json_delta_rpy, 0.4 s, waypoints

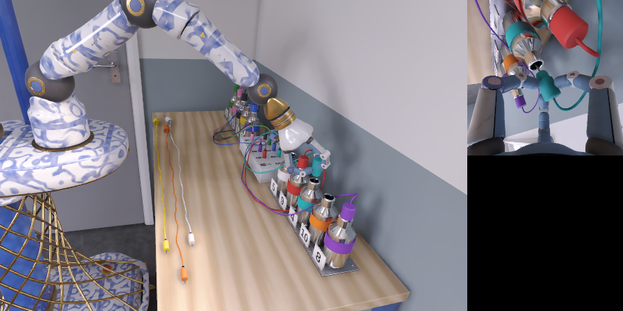R 719 -293 181, 58 -30 -75, 78 -4 62, 26, tips 0 -19 131, 20 13 132, -19 8 131. Base. Camera 319 -874 559, 25 85 -47, 97 -25 6

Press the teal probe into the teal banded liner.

{"arm": {"position": {"x": 1.2, "y": -1.3, "z": 2.5}, "rotation": {"roll": 1.0, "pitch": 2.6, "yaw": 0.0}, "grip": 0.23, "thumb": {"thumb_x": 0.0, "thumb_y": -5.1, "thumb_z": -0.1}, "index": {"index_x": 3.5, "index_y": 2.0, "index_z": 0.5}, "middle": {"middle_x": -3.8, "middle_y": 2.8, "middle_z": 0.2}}, "base": {"forward": 0.0, "left": 0.6, "turn_left": 0.0}}
